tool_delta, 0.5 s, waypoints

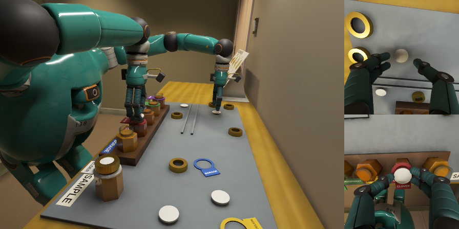R -99 226 598, -1 100 -1, -17 -1 -99, 32, tips 0 -24 145, 12 25 147, -12 26 147. L 204 277 858, -1 100 1, -13 1 -99, 48, tips 0 34 146, 12 -31 147, -12 -31 147. Base. Camera 330, 1 36 93, 100 -2 0

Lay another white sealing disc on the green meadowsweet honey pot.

R500500500500500500485t500503499i500498499m500497499 L501500531500500500495t500497500i500502500m500501500
